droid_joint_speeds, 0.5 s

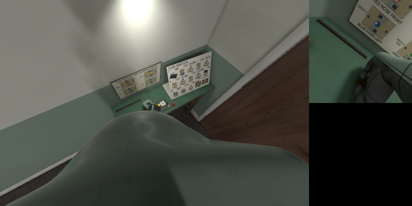R joints 16 -5 88 26 -51 -44, 518 -35 1, 3 0 -100, 96 29 3, 10, tips 22 35 129, 24 74 131, 8 53 89, -13 49 79. Torso joints 805. Camera 91 -14 965, 44 -10 -89, -22 -98 0

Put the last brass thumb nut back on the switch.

[0.02, 0.00, 0.06, 0.01, -0.07, -0.03, 1.00, 0.001, 0.016, -0.005, 0.002, -0.014, -0.006, 0.000, 0.000, -0.014, 0.000, -0.001, -0.011, 0.000]
